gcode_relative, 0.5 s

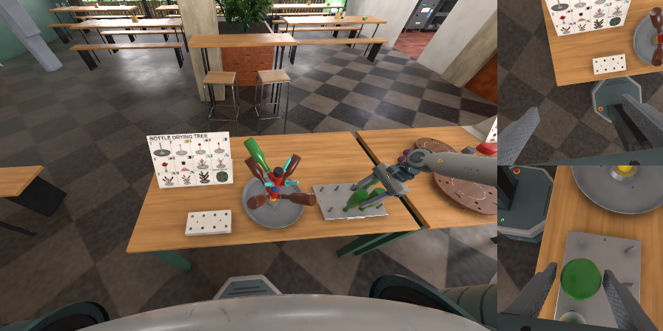R 460 -521 161, 0 41 -91, 100 0 0, 72. L 447 357 724, 0 0 -100, 0 -100 0, 128. Base. Camera 131 -7 819, 64 -4 -77, -7 -100 0

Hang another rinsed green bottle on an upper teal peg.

T1 G91 G1 X0.0 Y0.3 Z3.2 A0.0 B0.0 C0.0 S37.5
